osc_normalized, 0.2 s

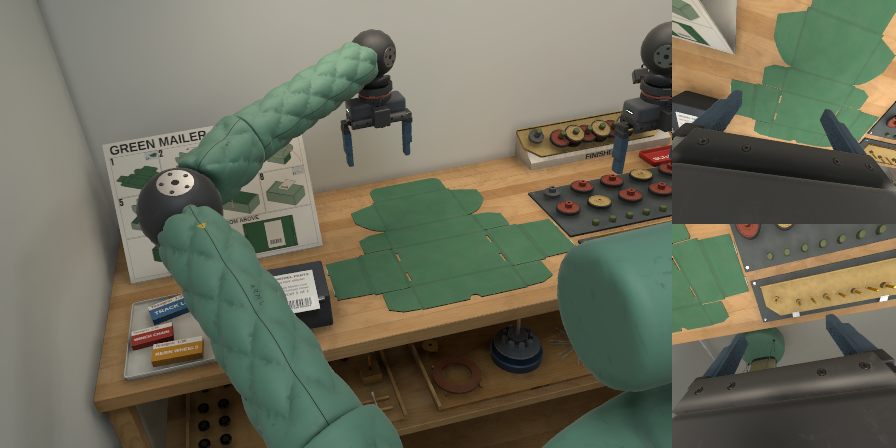R 652 -415 208, 0 0 -100, 0 -100 0, 110. L 882 34 210, 0 0 -100, 0 -100 0, 110. Base. Camera -195 339 777, 82 -15 -55, -24 -97 -10

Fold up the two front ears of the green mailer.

[0.002, -0.001, -0.001, 0.000, 0.000, 0.000, -1.00, 0.002, -0.001, -0.001, 0.000, 0.000, 0.000, -1.00, -0.081, -0.309, 0.046]
